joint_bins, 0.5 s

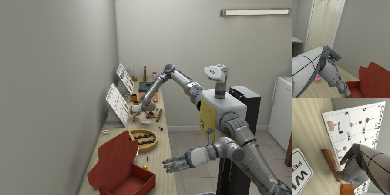R joints 80 97 -108 119 -161 72 -111, 493 -623 36, -1 -72 -70, 96 -20 19, 13, tips 15 30 134, 16 71 135, 7 47 80, -11 43 71. L joints -11 62 51 129 -112 63 -107, 479 433 309, 70 -51 -50, -69 -67 -28, 104, tips 9 10 133, 25 -112 135, 6 -113 135, -11 -113 131. Torso joints 675. Base. Camera 752 1268 948, -18 -91 -37, -98 20 -2

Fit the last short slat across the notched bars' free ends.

128 121 118 125 123 129 138 32 128 128 128 128 128 128 128 128 128 128 128 128 128 128 128 128 128 128 128 255 128 128 128 128 128 128 128 128 128 128 128 128 128 128 128 128
